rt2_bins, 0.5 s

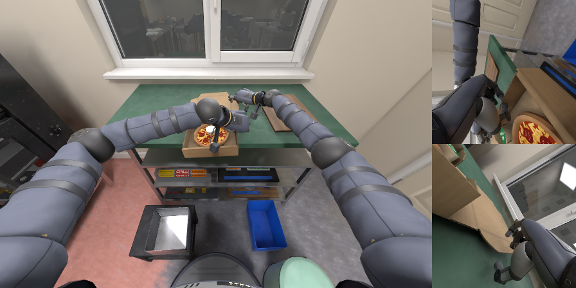R 820 -112 27, 55 16 -82, 42 79 44, 38, tips 15 10 114, 15 84 115, 6 44 74, -10 40 66, -21 39 60. L 585 -84 53, 61 -1 -79, 1 100 0, 0, tips 18 -37 107, 19 -51 108, 7 -44 68, -10 -40 61, -21 -40 55. Base. Head 0 46. Camera 131 0 442, 70 0 -72, 0 -100 0

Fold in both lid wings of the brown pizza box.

0 128 141 128 128 128 128 154 128 128 128 128 128 128 128 128 128 128 128 128 128 128 128 127 128 128 128 128 128 255 128 128 128 128 128 128 128 128 125 128 127 126 128 127 126 128 128 128 128 128
